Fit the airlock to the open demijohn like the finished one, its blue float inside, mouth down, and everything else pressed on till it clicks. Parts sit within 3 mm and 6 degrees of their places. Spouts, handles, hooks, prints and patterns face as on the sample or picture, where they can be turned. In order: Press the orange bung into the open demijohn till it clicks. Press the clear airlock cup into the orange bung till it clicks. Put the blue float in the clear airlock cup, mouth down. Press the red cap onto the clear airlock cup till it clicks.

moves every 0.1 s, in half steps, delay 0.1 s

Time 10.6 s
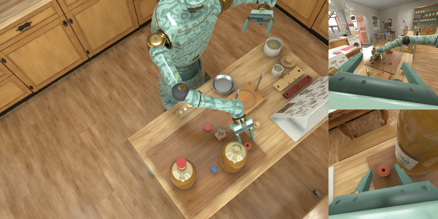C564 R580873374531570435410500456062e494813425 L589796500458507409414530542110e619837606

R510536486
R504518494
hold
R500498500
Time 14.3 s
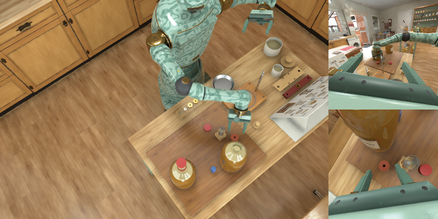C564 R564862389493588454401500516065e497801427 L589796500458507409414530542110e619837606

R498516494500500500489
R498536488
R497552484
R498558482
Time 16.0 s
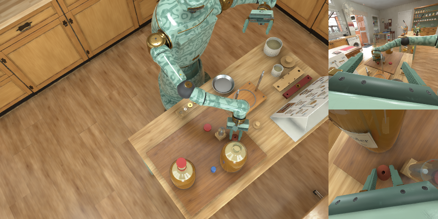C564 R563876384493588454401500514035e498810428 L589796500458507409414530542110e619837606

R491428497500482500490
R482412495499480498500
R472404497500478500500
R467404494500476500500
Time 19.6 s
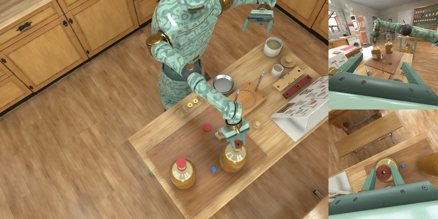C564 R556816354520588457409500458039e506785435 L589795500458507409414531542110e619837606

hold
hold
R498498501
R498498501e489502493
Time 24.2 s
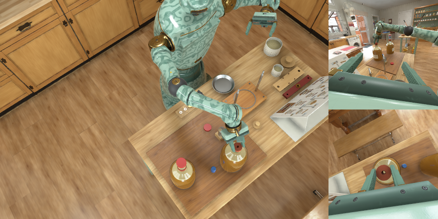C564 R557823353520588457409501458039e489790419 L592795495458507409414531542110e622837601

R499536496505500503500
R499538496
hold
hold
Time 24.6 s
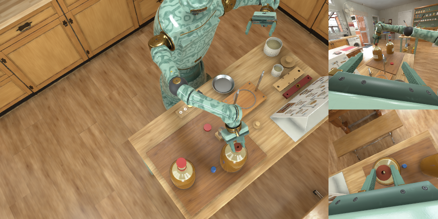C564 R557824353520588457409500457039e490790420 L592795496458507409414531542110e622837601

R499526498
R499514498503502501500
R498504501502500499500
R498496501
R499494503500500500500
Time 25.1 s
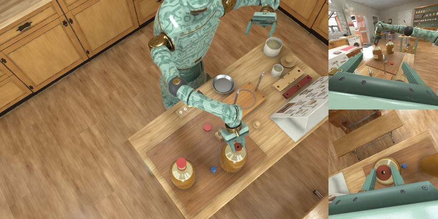C564 R557824353520588457409500458039e489790419 L592796495458507409414530542110e623837601

hold
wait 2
R499498503
hold
hold
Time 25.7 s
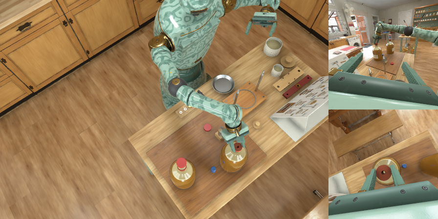C564 R557824353520588457409500458039e489790419 L592795495458507409414530542110e623837601

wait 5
R499498503500500500520
hold
hold
hold
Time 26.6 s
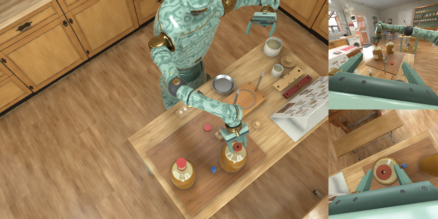C564 R557824353520588457409500458059e489790419 L592795495458507409414531542110e623837601

R498496501499498498508
R497482503497494497500
R490470507494488494500
R472478517491480490500
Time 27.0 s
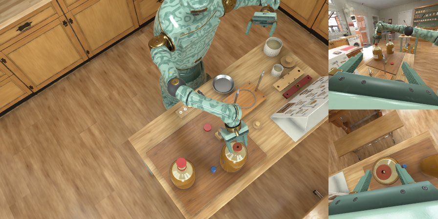C564 R557821354524587456411501454067e485789418 L592796495458507409414530542110e622837601

R454496526489472487500
R450516529487466485500
R457532531486466483500
R469544540486466483500
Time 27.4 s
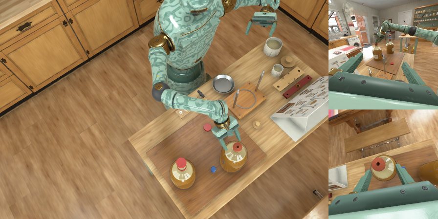C564 R548823359542579456424504435067e461796414 L592795495458507409414530542110e622837601

R474552550486466483500
R479564564487466485500
R482572573487466485500
R486578580487468487500
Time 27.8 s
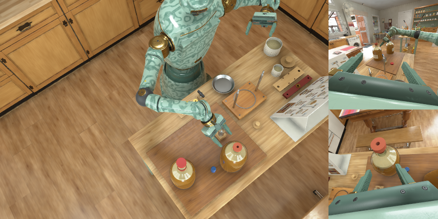C564 R544834370558571460440504420067e442807417 L592795495458507409414530542110e622837601

R489580583489470487500
R493578582489472487500
R495570575490474489500
R496552558493478490500
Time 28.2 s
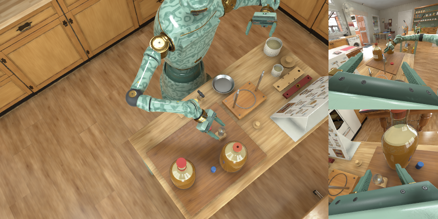C564 R542850387572561468459501409067e430815422 L592795495458507409414530542110e623837601

R497534537496486493500
R500516519497492497500
hold
hold
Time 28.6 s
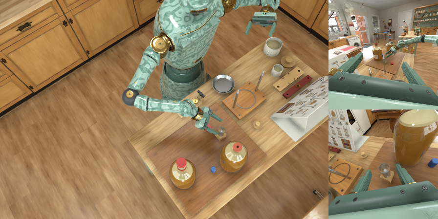C564 R541855394578557473468500405067e428817423 L592795495458507409414531542110e623837601

hold
hold
R505514496500500500490
R515530493
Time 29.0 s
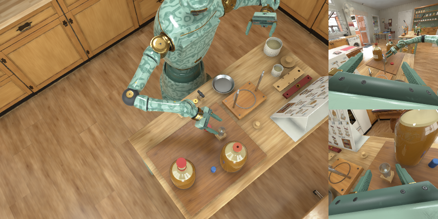C564 R542856393578557473468500405059e428817423 L592795495458507409414531542110e623837601

R522546489
R524548488
R520544491e527518491
R517534493e521512493
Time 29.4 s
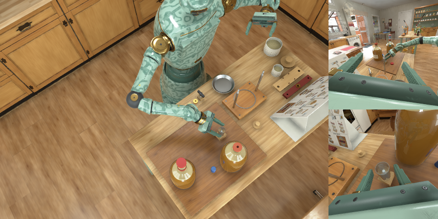C564 R547867391578557474468500405057e434822421 L592796495458507409414530542110e623837601

R509518495
hold
hold
hold
hold
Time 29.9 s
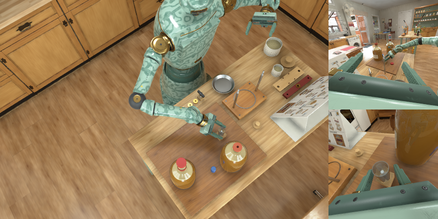C564 R548869391578557473468500405057e435823421 L592796495458507409414530542110e623837601

hold
R500498500500500500469
hold
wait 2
R499490503
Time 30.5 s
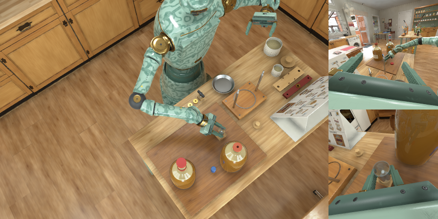C564 R548869390578557473468500405036e435823421 L592796495458507409414530542110e623837601

R499474503
R498450501
R500424500
R499408492500504500500
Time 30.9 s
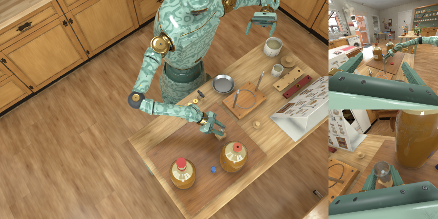C564 R548859390578557473467500405036e434819421 L592796495458507409414530542110e623837601

R500402479500512500500
R499404465502522499500
R498408454502530499500e520466489
R497410446500534500500e525464488
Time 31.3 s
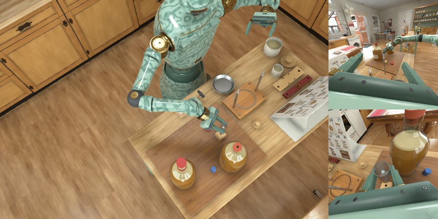C564 R547837382572557461451501413036e436812419 L592795495458507409414531542110e622837601

R497410446498534501500
R497408444500534500500
R497406444500532500500
R497410446500528500500
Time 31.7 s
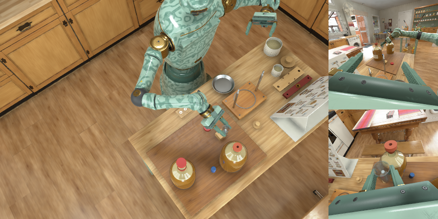C564 R547820371562557447434501425036e443805416 L592796495458507409414530542110e623837601

R497414451498526501500
R497428459498522501500
R497448472500516500500
R497470484500508500500
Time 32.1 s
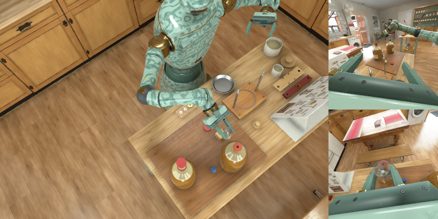C564 R547806362553558437423500436036e451798415 L592796495458507409414530542110e623837601

hold
R499496498
hold
hold
hold
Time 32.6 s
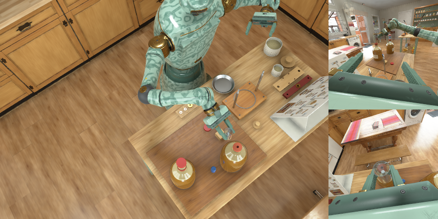C564 R547804361552557437423500437036e452797415 L592796495458507409414530542110e623837601

hold
R499498503500502500500
hold
hold
hold
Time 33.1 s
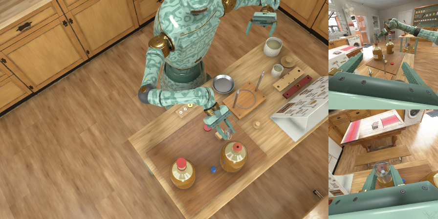C564 R546804362551557436422500437036e452797415 L592795495458507409414530542110e623837601

R517500488
R536500474
R549502463
R548500461
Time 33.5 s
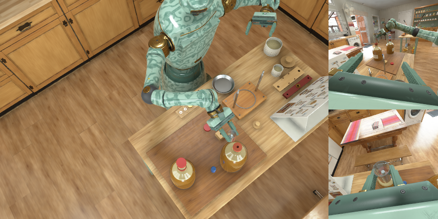C564 R553804357551558437422500437036e459797414 L592796495458507409414530542110e623837601

R537500471
R522504482
R510508493
R501510497
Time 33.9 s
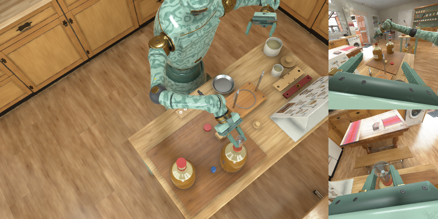C564 R558806352551558436422500437036e466797414 L592796495458507409414531542110e623837601

R498514501
R498516501
R500522500e492506501
R500526500
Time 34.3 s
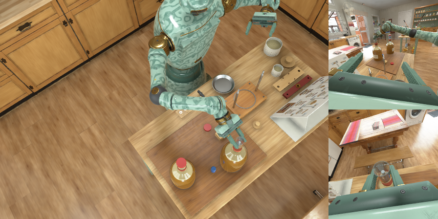C564 R558810352551557436422500437036e466799414 L592795495458507409414531542110e622837601

R498528501
R498530501
R500528500502500499500
R500528500503500501500
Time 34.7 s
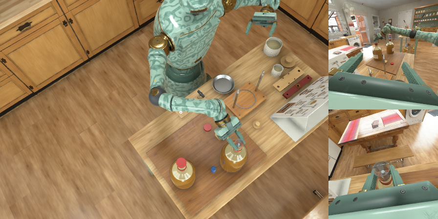C564 R558815352552557436422500437036e464801414 L592795495458507409414531542110e622837601

R499532498505500503500
R501540496508500506500
R500540494
hold
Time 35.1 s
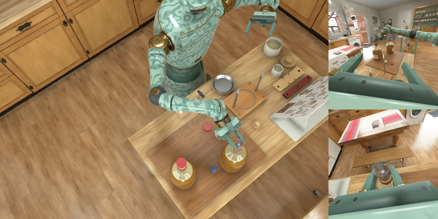C564 R559816352552557436423499437036e465802414 L592795496458507409414531542110e622837601

hold
R499530496507502502500
R499518498
R500508500504500501500
R499498503502500499500
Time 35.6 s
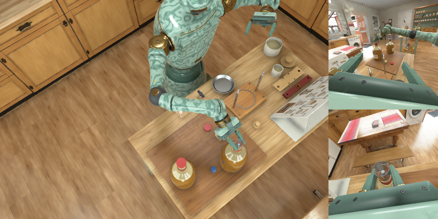C564 R559816352551557436422499437036e465802414 L592796495458507409414530542110e622837601

R499496503
hold
hold
hold
R499496503501500497519
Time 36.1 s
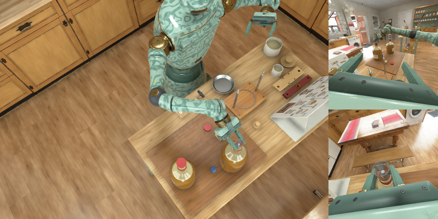C564 R559816352551557436422499437036e464801414 L592795495458507409414530542110e622837601

hold
hold
hold
R498498501
R490488509
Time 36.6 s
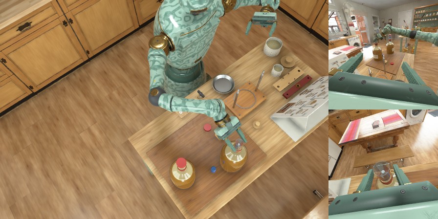C564 R559815353552557436422500437055e464801414 L592795495458507409414531542110e622837601

R478476522
R457472535500502500500
R437482539498502501500
R424520527497502499500
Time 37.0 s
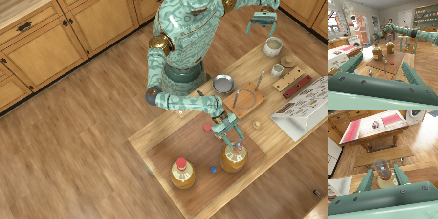C564 R552811358551557436422500438055e455800414 L592795495458507409414530542110e622837601

R423560508499502498500
R427582494499504498500
R432588491
R443594487498502501500
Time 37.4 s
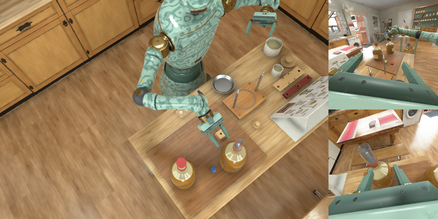C564 R537823359551555434421500439055e439807418 L592796495458507409414530542110e622837601

R453598479497502499500
R470602472497502499500e476530512
R481602468e495528504
R491598467499504498500e510532499
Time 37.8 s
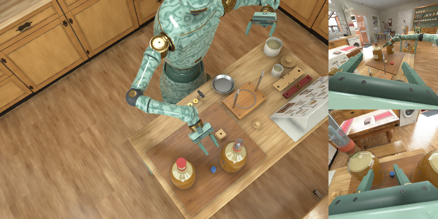C564 R528844354551554433420500440055e434814420 L592795495458507409414531542110e623837601

R500592468499504498500
R502568474
R503546482
R501520491
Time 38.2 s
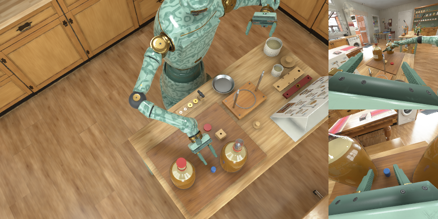C564 R528861348550553432419500441055e437820420 L592795495458507409414531542110e623837601

hold
R501498502
hold
hold
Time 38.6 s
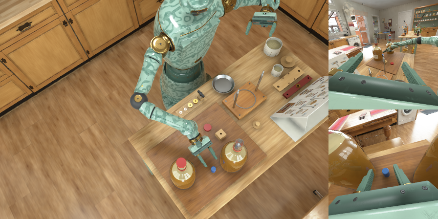C564 R529863348550553432419500441055e438821420 L592795495458507409414530542110e623837601

hold
R504512492498500501490
R510526486
R514542479
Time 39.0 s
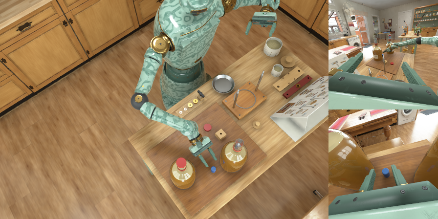C564 R530867346550553431419500441045e440822419 L592796495458507409414530542110e623837601

R517546475
R515542481
R512530486
R506516492
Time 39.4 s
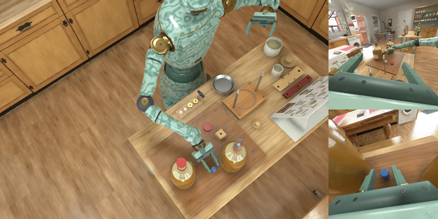C564 R533874342550553431419500441045e446827419 L592796495458507409414530542110e623837601

hold
hold
hold
R498500501500500500478
hold
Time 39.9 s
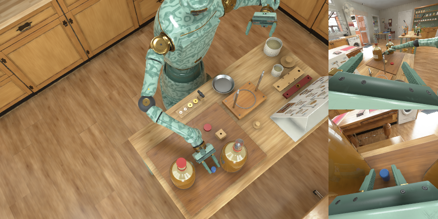C564 R533875342550553431419500441040e447828419 L592795495458507409414530542110e623837601

hold
hold
R501488502
R501472502500500500496
R497446505e486468496
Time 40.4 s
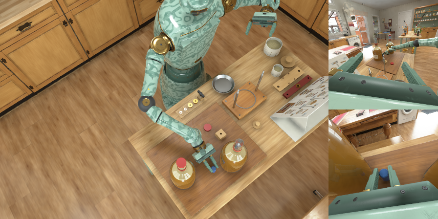C564 R533873342550553431419500441026e446827418 L592796495458507409414530542110e623837601

R490420509500496500500e473454496
R484400516e466448498
R480396523502496499500
R483392526500496500500
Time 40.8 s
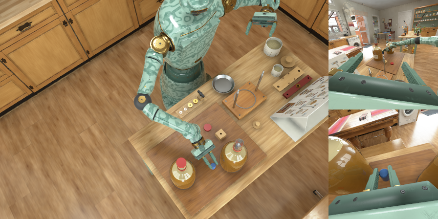C564 R530854345551553432420500440026e439817418 L592795495458507409414530542110e623837601

R488394529500494500500
R500392532500494500500
R513394534500494500500
R524396534500496500500
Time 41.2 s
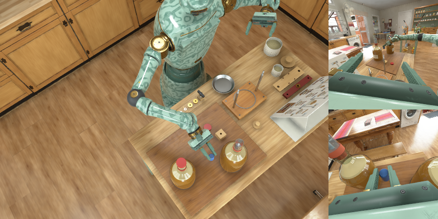C564 R529834350553553434422500437026e435809419 L592795495458507409414531542110e623837601

R534398535500496500500e521458493
R541400535500496500500
R547404535500496500500
R549410535502496499500
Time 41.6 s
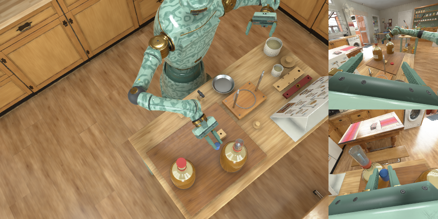C564 R537813357555553435424500435026e442801417 L592795495458507409414531542110e622837601

R551414534500496500500
R545426530
R532448521500498500500
R516470512
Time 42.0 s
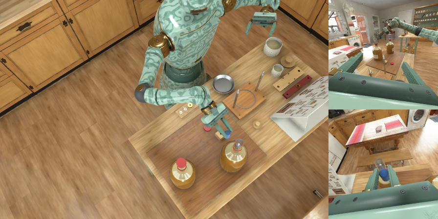C564 R547796364556553437425500433026e451793416 L592795495458507409414531542110e622837601

R506488504
hold
hold
hold
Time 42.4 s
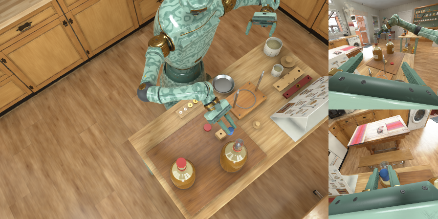C564 R548794364557553437426500433026e452793416 L592796495458507409414530542110e622837601

hold
R514498485
R529498467
R540500455
R540502454
